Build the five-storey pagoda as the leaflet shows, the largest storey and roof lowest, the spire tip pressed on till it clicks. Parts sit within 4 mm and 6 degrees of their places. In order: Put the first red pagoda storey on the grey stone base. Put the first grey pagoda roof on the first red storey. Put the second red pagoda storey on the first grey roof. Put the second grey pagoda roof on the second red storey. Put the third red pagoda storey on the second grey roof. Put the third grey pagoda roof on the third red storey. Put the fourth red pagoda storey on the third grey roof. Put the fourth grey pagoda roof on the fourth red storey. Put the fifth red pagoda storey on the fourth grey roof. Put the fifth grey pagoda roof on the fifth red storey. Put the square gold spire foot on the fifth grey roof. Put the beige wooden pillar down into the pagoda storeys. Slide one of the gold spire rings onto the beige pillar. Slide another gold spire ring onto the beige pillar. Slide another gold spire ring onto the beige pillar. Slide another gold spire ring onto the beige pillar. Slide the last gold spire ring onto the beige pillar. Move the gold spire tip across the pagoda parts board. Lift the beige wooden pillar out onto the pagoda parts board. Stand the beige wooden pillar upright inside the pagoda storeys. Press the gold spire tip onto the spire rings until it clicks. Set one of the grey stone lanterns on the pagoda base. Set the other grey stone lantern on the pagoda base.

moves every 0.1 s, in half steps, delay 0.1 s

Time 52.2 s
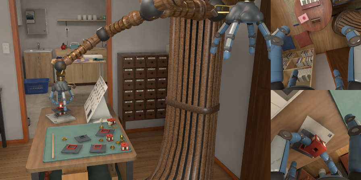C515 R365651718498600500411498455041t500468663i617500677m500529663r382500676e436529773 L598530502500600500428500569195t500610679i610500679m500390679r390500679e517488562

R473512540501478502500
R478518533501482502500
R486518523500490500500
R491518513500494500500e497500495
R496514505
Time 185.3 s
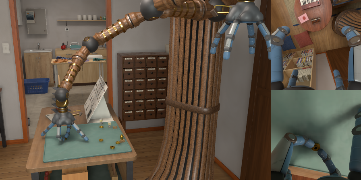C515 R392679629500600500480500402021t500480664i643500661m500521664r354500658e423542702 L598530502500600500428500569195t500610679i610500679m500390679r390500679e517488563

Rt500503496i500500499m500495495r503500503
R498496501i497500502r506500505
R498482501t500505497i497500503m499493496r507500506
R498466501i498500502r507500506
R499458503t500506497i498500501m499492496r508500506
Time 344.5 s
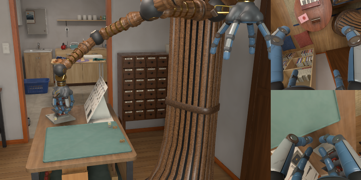C515 R382650682501599510440492580033t500473679i527500679m500526679r473500679e428534754 L598530502500600500428500569195t500610679i610500679m500390679r390500679e517488562

R606514492e531516542
R607516494494500499500e532520536
R608518496e534522535
R607518497497500499500e534522531
R605516498497502499500e534524528
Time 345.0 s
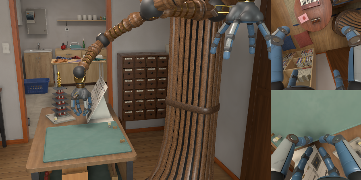C515 R413654680501600506440496580033t500473679i527500679m500526679r473500679e437539766 L598530502500600500428500569195t500610679i610500679m500390679r390500679e517488562

R606516500496502498500e536524527
R606518500496500498500e535526523
R600518498497500499500e533526519
R589516499497500499500e530524514
R575514500497500499500e526522512
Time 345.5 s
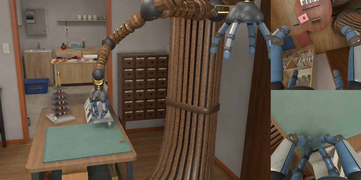C515 R444658679500600502441499581033t500473679i527500679m500526679r473500679e449547774 L598530502500600500428500569195t500610679i610500679m500390679r390500679e517488562

R561514499
R547514499499500498500
R528514499499500498500
R514514500
R504510500
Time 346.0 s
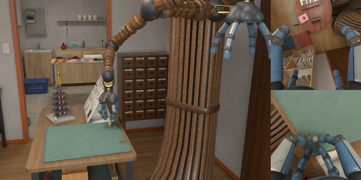C515 R456661679500600500441500581033t500473679i527500679m500526679r473500679e453551775 L598530502500600500428500569195t500610679i610500679m500390679r390500679e517488562

hold
hold
hold
R496516500500498500500
R496530500
R497540499
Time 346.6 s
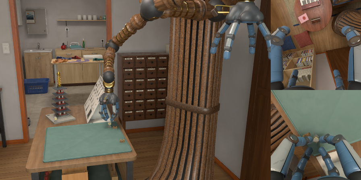C515 R456663679500600500440500580033t500473679i527500679m500526679r473500679e453552775 L598530502500600500428500569195t500610679i610500679m500390679r390500679e517488562

R497542499498498501500
R497534499e502510492
R498522501
R498512501
R497506499
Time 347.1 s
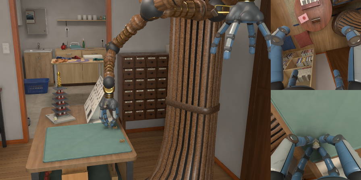C515 R456672679500600500439500580033t500473679i527500679m500526679r473500679e454555772 L598530502500600500428500569195t500610679i610500679m500390679r390500679e517488562

hold
hold
Rt500502500i496500499m500497500r504500499
Rt500505500i494500499m500495500r506500499
Ri494500500m500495500r505500500
Rt500505500i495500500m500495500r504500500
